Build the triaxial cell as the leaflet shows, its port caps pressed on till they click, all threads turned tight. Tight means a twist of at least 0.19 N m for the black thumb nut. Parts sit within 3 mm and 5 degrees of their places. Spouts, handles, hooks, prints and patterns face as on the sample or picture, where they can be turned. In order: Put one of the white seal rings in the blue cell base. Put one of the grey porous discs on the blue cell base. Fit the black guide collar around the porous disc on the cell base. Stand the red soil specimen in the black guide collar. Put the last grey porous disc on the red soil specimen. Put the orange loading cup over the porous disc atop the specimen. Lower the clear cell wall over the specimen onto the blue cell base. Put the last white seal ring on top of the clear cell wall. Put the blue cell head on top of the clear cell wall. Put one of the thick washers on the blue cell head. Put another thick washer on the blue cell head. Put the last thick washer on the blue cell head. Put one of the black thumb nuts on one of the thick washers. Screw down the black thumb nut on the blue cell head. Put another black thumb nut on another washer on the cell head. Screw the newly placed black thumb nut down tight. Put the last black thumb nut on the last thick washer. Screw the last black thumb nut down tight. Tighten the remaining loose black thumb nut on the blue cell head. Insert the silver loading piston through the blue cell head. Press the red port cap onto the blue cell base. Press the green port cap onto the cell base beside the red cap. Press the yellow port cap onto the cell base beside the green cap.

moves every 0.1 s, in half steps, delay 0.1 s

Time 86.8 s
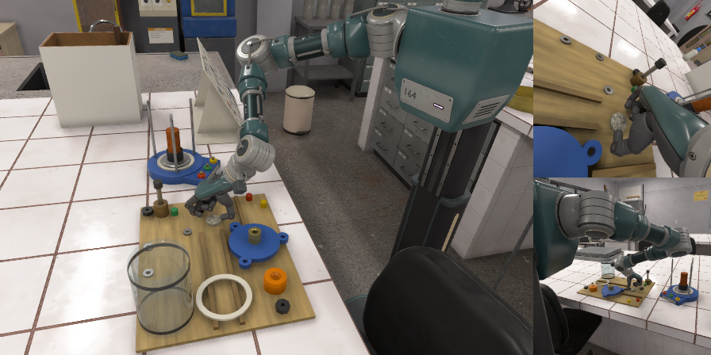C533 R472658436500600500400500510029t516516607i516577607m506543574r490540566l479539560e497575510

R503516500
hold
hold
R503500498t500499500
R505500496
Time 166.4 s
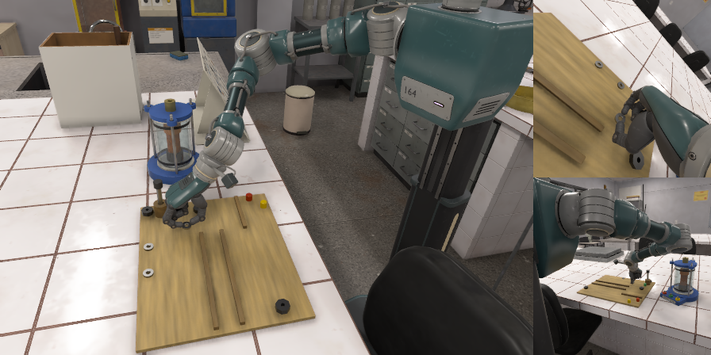C533 R457652426500600500408500461007t518530607i518561608m506544563r490541556l478540551e496572510

R484416562500504500500m500500503r500500502l500500502e513448563
R479428576500506500500r500499502e519450566
R478434580i501497499
R478432580500504500500i500498499r500500501l501500501
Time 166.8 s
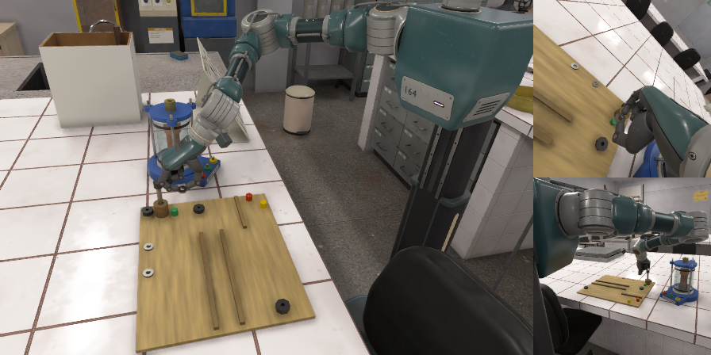C533 R453635441500600500407500464007t518531606i518561608m506544566r490542558l478541553e499561524

R478432580500506500500m500500501r500500501
R479434581500506500500t499500499
R478434580500504500500r500500501l500500501
R479434578500504500500t500502499i501496499
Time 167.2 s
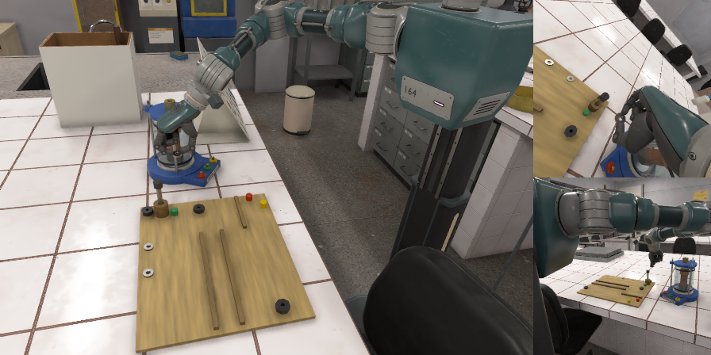C533 R447621458500600500405500467008t518530606i518561608m506544567r490542560l479541554e507554538

R478432580500506500500
R478434580
R481444572502504499500
R486460558500504500500
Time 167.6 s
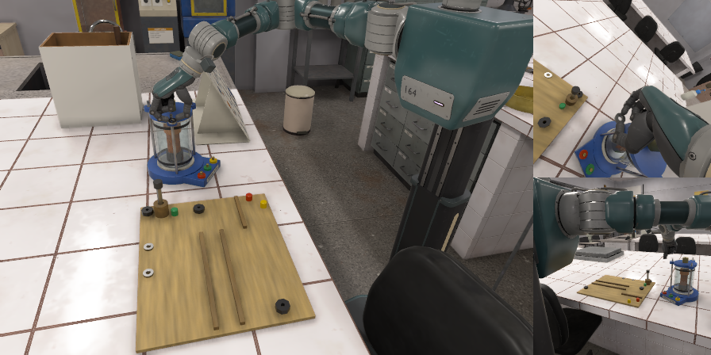C533 R442607476500600499404500470007t518531607i518561609m506544567r490542560l478541555e517550548

R492488536
R496512518
R499516506
R503506500503502500500
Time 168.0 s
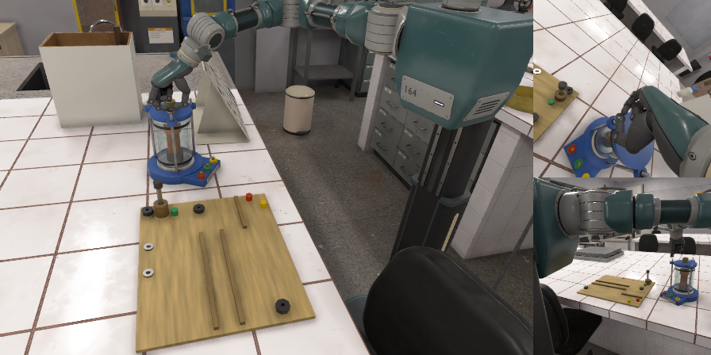C533 R439605483500600499404500472007t518531607i518561609m506544567r490542560l478541555e520549551

hold
R503498498500500500500
hold
hold
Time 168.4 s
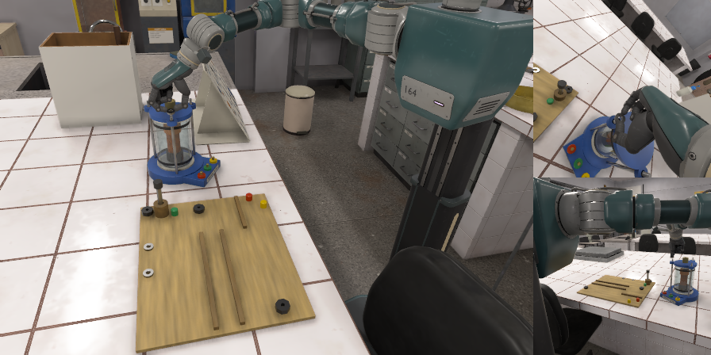C533 R439606483500600500404500472007t518531607i518561609m506544567r490542560l478541555e520549551

hold
R503500500494500502500
R502504503484500502500
R504508505481500502500
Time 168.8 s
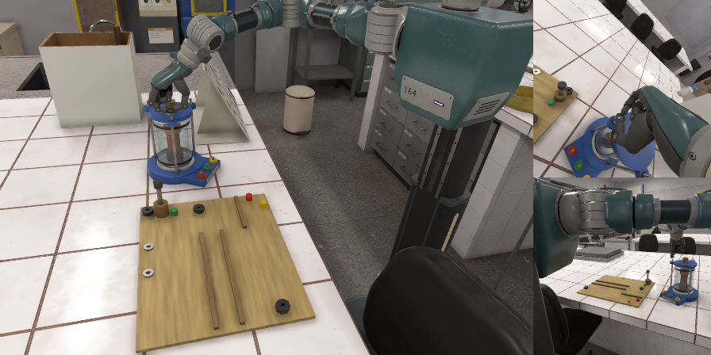C533 R439606483499600496404498472007t518531607i518561609m506544567r490542560l478541555e521549552

R502510503487500502500
R503510500
R503510498
R503510498
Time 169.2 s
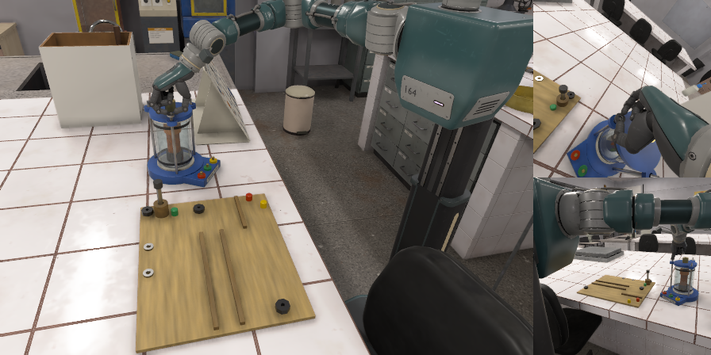C533 R439608484498599489404495472007t518531607i518561609m506544567r490542560l478541555e523549554

R503510498
R503508498
R503508498
R504510499
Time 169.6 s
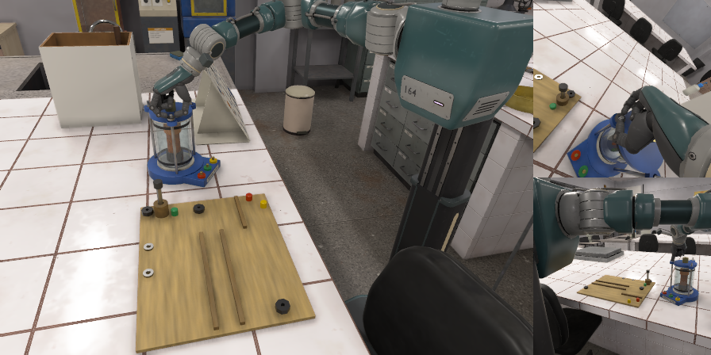C533 R439611484498599489404495473007t518531607i518561609m506544567r490542560l478541555e523550553

R504510499
R504508499
R503498500
hold
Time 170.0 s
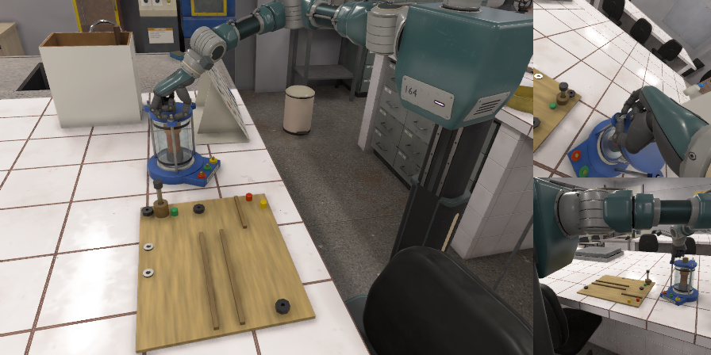C533 R439612484498599488404495472007t518531607i518562608m506544567r490542560l478541555e523550553

R502498499
hold
hold
hold
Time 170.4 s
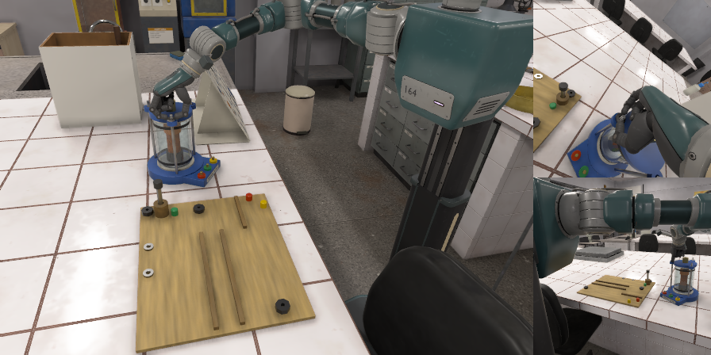C533 R439612484498599489404495472007t518531607i518561608m506544567r490542560l478541555e523550553

Rt500501500i500497499
Rt500501500i500499500
Rt500499500i500501500
Rt500498500i500502500
Rt500497500i500503500
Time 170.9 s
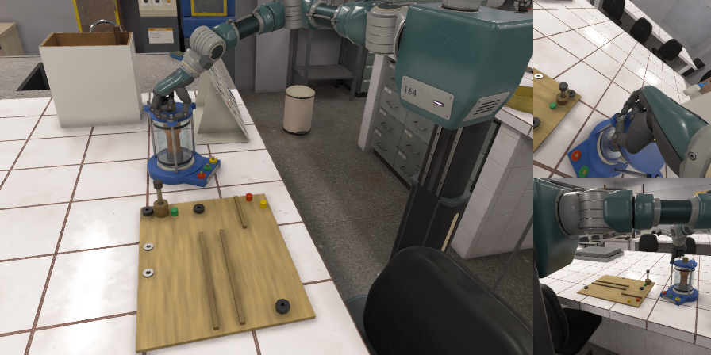C533 R439612484498599489404495472008t518530607i518561609m506544567r490542560l478541555e523550553

Rt499494501i499507500m500500502r500500502l500500501
Rt499494500i499508500m500499504l501499503
Ri499506499m500499505l501498503
Rt499499499m500500504r500500502l501499503
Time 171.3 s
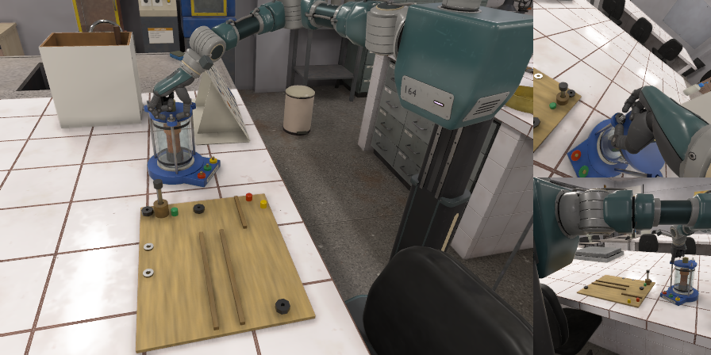C533 R439612484498599489404495472016t517525608i517568608m506544569r490542562l478540556e523550553

Rm500500503r500500502l500500502
Rr500500502
Rl500500501
Rr500499501
Rr500499501
R504490495
R504474489r500499501
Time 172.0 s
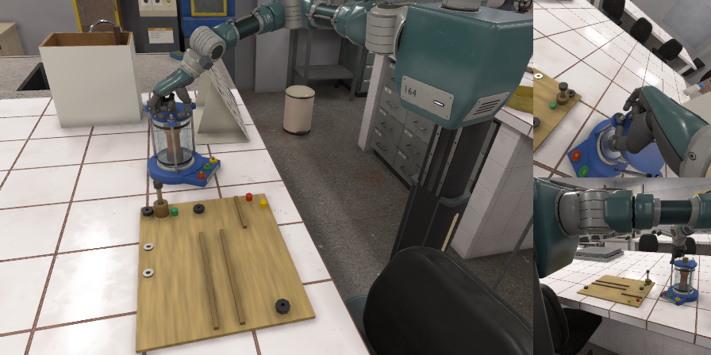C533 R439612484498599489404495472019t516523607i517571608m506543574r490541565l479539559e523550553

R504476472
R503502448502500499500
R502530426504500499500
R499546413504502499500
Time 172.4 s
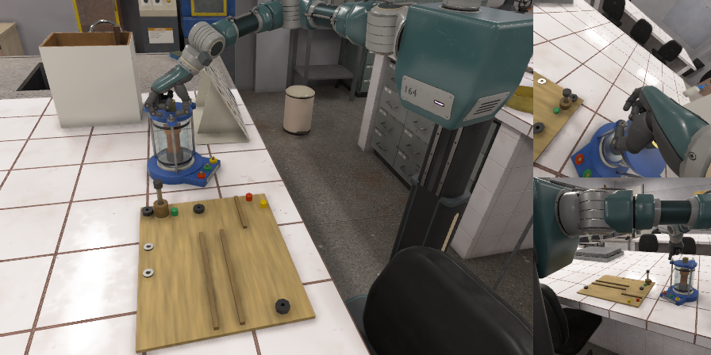C533 R439609478499599489404496473019t516523607i517571608m506543574r490540566l479539559e520550551

R500552404504502499500
R502552403506502501500
R502552403e447522427
R502552403503502500500
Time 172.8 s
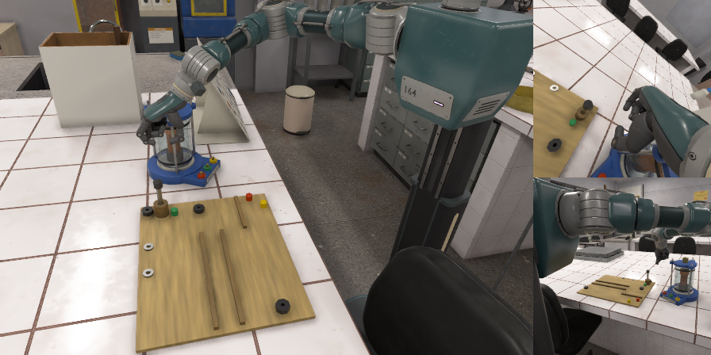C533 R438620458500600492404498474019t516523607i517571608m506543574r490540566l479539559e507555537

R501550402506502501500
R502554403
R500552404503500500500
R500552404504502499500
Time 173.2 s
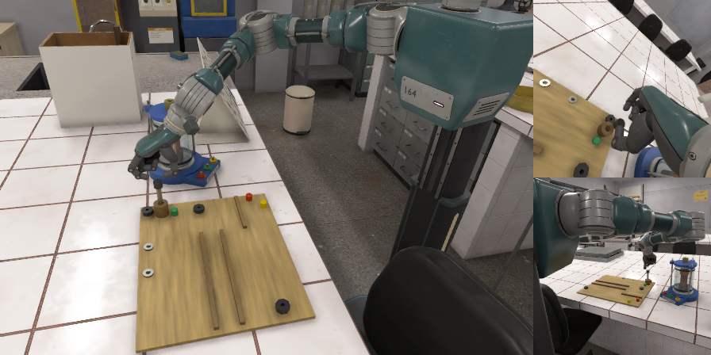C533 R438632436500600496403499475019t516523607i517571608m506543574r490540566l479539559e497562519

R500550404506502501500
R503552408e488532398
R502550426504500502500
R502550456
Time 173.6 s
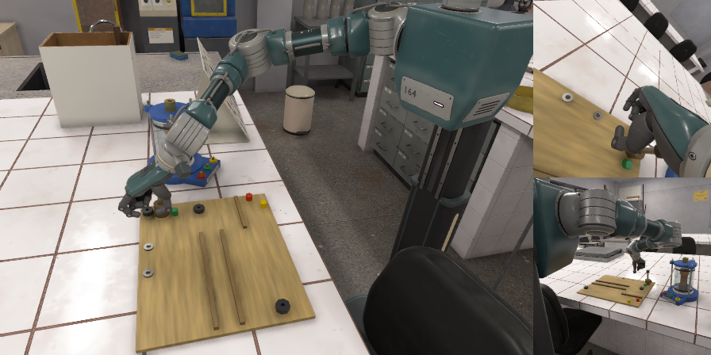C533 R438644416501600499403500475019t516523607i517571608m506543574r490540566l479539559e493569497

R504538482
R502518496
hold
hold
